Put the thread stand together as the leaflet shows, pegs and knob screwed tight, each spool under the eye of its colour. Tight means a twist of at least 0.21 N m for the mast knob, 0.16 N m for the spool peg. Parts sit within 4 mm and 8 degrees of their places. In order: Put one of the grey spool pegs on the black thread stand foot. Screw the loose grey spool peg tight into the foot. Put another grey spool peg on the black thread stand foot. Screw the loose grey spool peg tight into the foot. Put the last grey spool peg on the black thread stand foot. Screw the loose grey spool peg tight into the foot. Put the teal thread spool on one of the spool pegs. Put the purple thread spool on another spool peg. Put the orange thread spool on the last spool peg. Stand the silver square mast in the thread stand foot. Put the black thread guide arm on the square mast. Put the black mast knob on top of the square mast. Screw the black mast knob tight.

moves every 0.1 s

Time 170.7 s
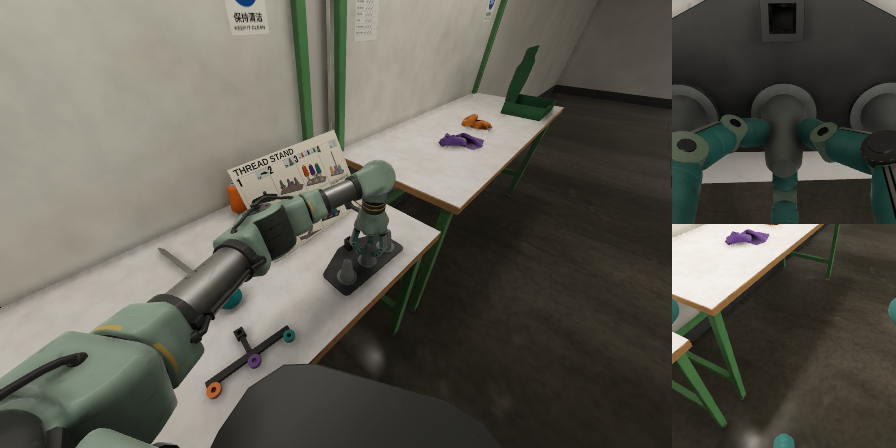C541 R646561306527534590578547459142t500418647i571541647m429541647e640539183 L528634378500600500532500595021t500518646i515490646m483491647e472579335 E515540

L499502499500526500500
L499502499500526500500
L499502499500526500500
L499502498500526500500i486514491m522508489
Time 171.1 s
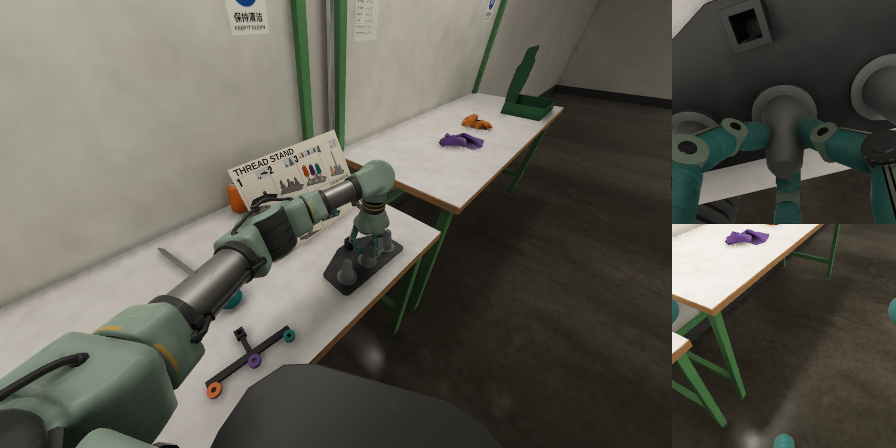C541 R642559305527534590578547458142t500418647i571541647m429541647e635537182 L524633377500600500557500582021t500518646i513488645m481493647e468578334 E515540

L499502498500522500500
L500502498500517500500i488515491m524506489
L500502498500512500500
L500501498500510500500
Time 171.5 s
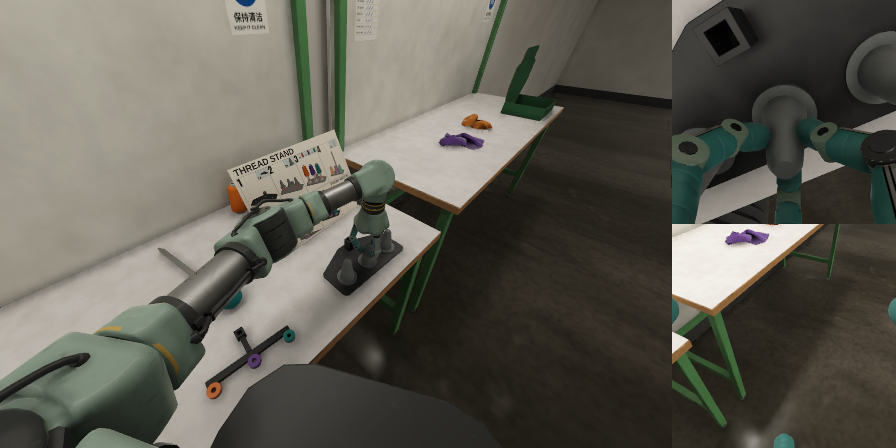C541 R642559305527534590578547458142t500418647i571541647m429541647e635537182 L524633377500600500571500570021t500518646i513488645m481493647e468579334 E515540

L499499499500499500500t499485493i489516491m525505488
L499499499500497500500
Lt499485493i490517491m525504488
hold
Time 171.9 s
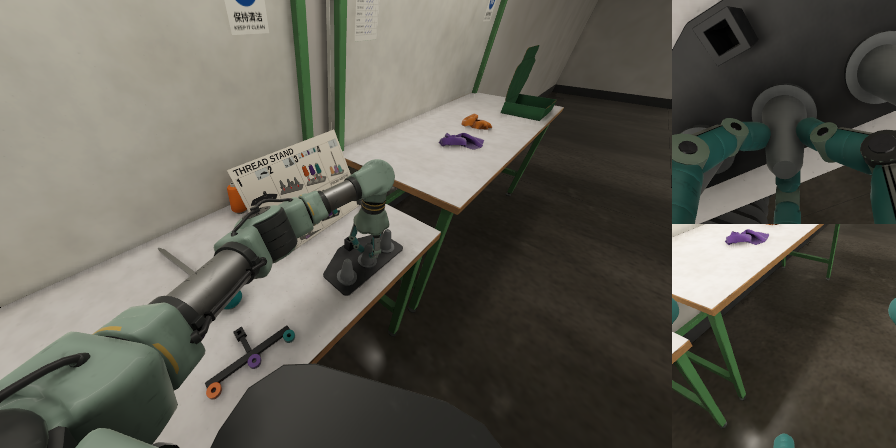C541 R642559305527534590578547458142t500418647i571541647m429541647e634537182 L524633377500600500570500572021t500518646i514489645m481493647e468579334 E515540

hold
Lt499487494i490514492m522505490
Lt500495498i496506498m509502497
Lt500501500i501500500m499500500
L499499499t500502500i502499500m499499500
Lt500503500i503499500m498498500
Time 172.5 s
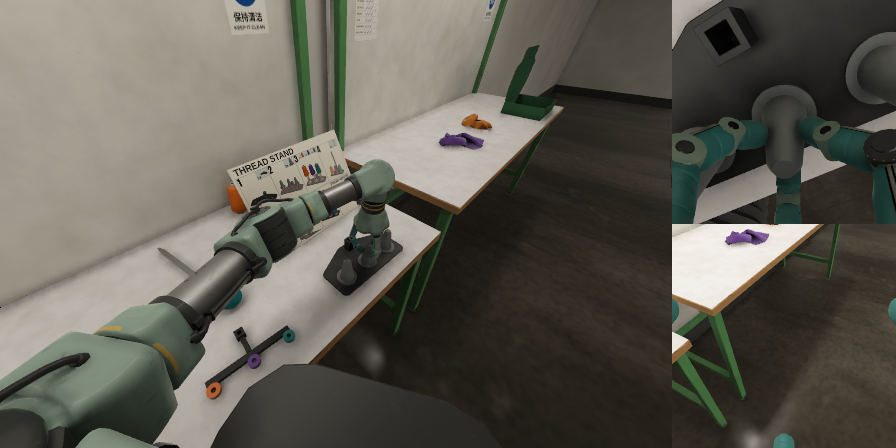C541 R642559305527534590578547458142t500418647i571541647m429541647e634537182 L524633377500600500570500572026t500520647i515487646m479492647e468579334 E515540

Lt500504500i503499500m497498500
Lt500510500i510496500m492493499
Lt500517500i517492501m487490500
Lt500516500i516493501m488490500
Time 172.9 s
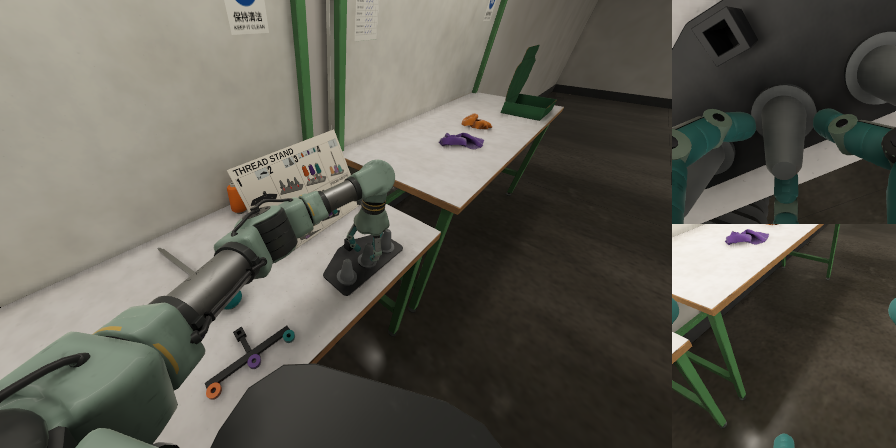C541 R642559304527534590578547458142t500418647i571541647m429541647e634537181 L524633377500600500570500572052t500534647i528482646m470484647e468579334 E515540

hold
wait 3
Li501500500
hold
L498495499
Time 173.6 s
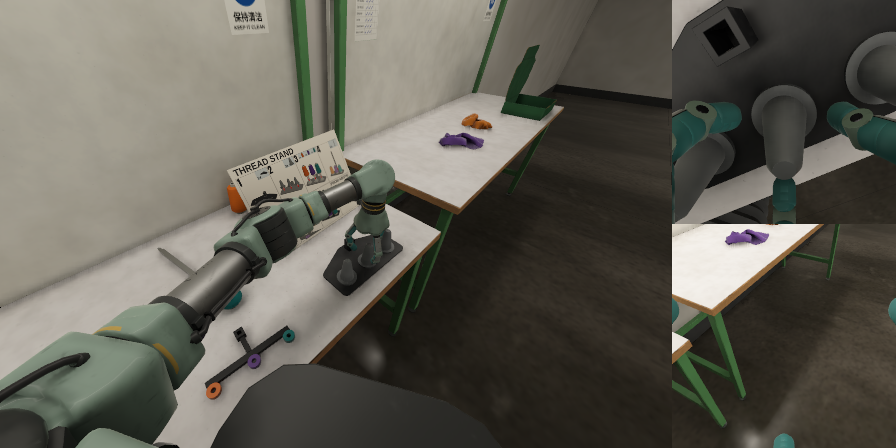C541 R642559304527534590578547458142t500418647i571541647m429541647e634537181 L524633377500600500570500572066t500541647i535479647m464480647e468579334 E515540

L498490499
L498479499
L498468499501500499500
L495462497506499495500
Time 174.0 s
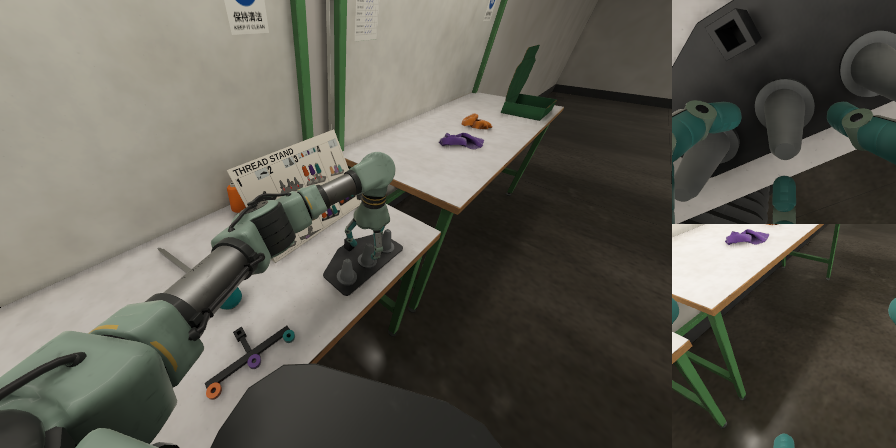C541 R642559304527534590578547458142t500418647i571541647m429541647e634537181 L523627377500600501570499572066t500541647i535479647m464480647e467576334 E515540

L491461495512499490500
L486466493518498484500
L481471491523497480500
L478475489527497476500
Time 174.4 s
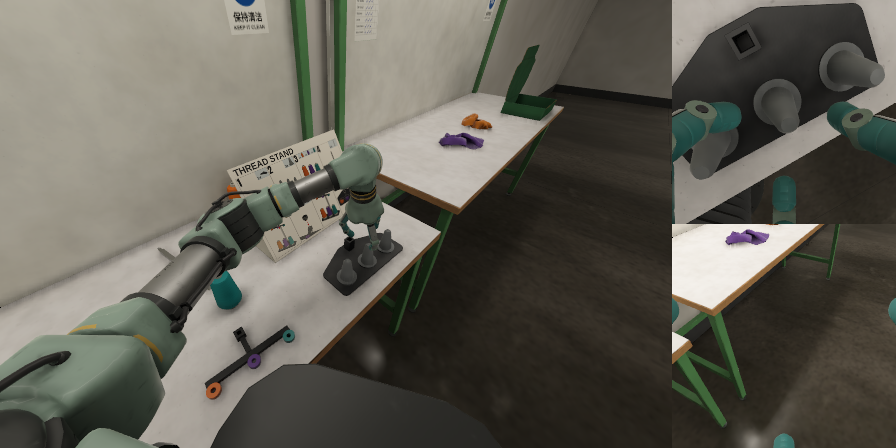C541 R642559304527534590578547458142t500418647i571541647m429541647e634537181 L520617376516597520566475571066t500541647i535479647m464480647e451577336 E515540

L476478488529497475500
L476480487530497474500
L476482488529497475500
L478485489526497477500
